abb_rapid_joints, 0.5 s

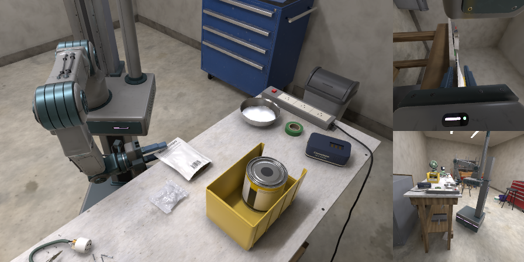R joints -15 72 1 131 84 92 -115, 243 286 884, -34 93 10, 0 -11 99, 26. Torso joints 569. Camera 933 396 1589, -74 0 -67, -1 100 1
MoveAbsJ [-15.0,72.3,1.4,130.8,83.9,92.3,-115.4], vmax, fine, tool0;
g_MoveTo 25.7;
Set_torso [568.7];

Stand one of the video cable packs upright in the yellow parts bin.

MoveAbsJ [-16.7,72.1,4.0,131.2,87.3,90.9,-115.5], vmax, fine, tool0;
